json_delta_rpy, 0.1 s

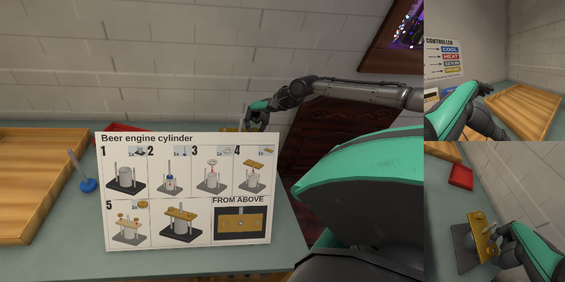R 404 -544 143, -2 0 -100, 100 0 -2, 6, tips 3 31 125, 26 60 125, 6 44 75, -10 41 66, -21 40 60. L 484 249 204, 61 -41 -67, -78 -48 -41, 96, tips 15 12 123, 21 -106 124, 4 -106 125, -13 -107 122, -28 -104 102. Base. Head -41 37. Camera 106 -57 555, 54 -53 -65, -65 -75 6

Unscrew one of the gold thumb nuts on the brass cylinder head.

{"right": {"grip": 0.01, "thumb": {"thumb_x": -3.9, "thumb_y": -5.8, "thumb_z": 0.5}, "index": {"index_x": 3.6, "index_y": 5.4, "index_z": 1.4}}}
